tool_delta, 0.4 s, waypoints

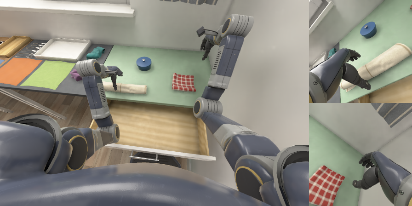R 276 364 534, 2 99 14, 12 -14 98, 60, tips 15 9 124, 21 84 125, 4 84 125, -13 84 122, -27 87 109. L -227 490 436, 1 100 3, -12 3 -99, 95, tips 15 8 124, 21 -102 125, 4 -102 125, -13 -103 122, -28 -101 104. Base. Head 7 60. Camera 1396, 0 87 50, 100 0 0

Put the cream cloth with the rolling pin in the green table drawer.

R500500500t500500500i500500500m500500500r500500500l500500500 L500493524497499500499t500500500i500500500m500500500r500500500l500500500 B500500500
